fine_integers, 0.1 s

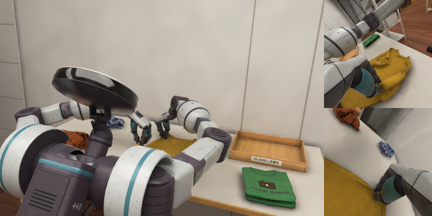R 973 119 822, 17 -4 -98, 25 97 0, 0, tips 21 47 154, 29 65 155, 6 61 155. L 719 140 875, 1 0 -100, -1 100 0, 0, tips 20 -45 154, 27 -65 155, 6 -62 155. Base. Camera -501 -500 1487, 88 38 -30, 40 -91 3
97260,11864,82209,3779,29445,-328,0,2101,4711,15435,2858,6474,15544,571,6121,15517,71855,13973,87532,-143,31310,11,0,2022,-4511,15412,2749,-6451,15528,583,-6172,15471,0,0,0

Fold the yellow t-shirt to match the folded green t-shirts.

97298,11822,81855,3774,29454,-351,0,2354,7092,14588,2851,4893,14957,646,5407,15149,70675,15912,88028,-427,31398,9,0,2343,-6839,14640,2838,-4764,14853,647,-5512,15113,7,1,-1
